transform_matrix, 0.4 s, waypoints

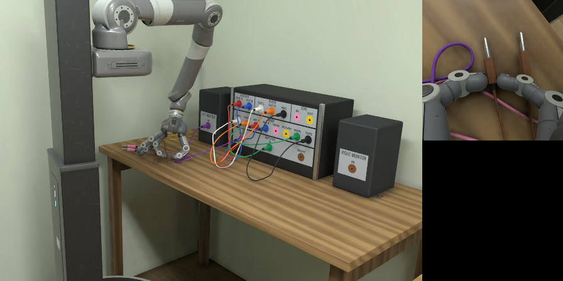R 326 166 8, -33 -36 -87, -85 51 11, 12, tips 0 -19 157, 30 125 157, 0 16 160, -30 122 159. Camera -419 -1528 599, 47 84 -27, 88 -48 3
matrix: -0.408 -0.850 -0.333 0.326 -0.778 0.515 -0.360 0.166 0.478 0.112 -0.871 0.008; gripper: 0.012; thumb: 0.000 -0.019 0.157; index: 0.030 0.125 0.157; middle: 0.000 0.016 0.160; ring: -0.030 0.122 0.159

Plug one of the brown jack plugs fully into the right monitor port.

matrix: -0.408 -0.845 -0.347 0.324 -0.776 0.521 -0.357 0.166 0.482 0.123 -0.867 0.005; gripper: 0.000; thumb: 0.000 -0.004 0.149; index: 0.030 0.118 0.163; middle: 0.000 -0.009 0.145; ring: -0.030 0.119 0.162
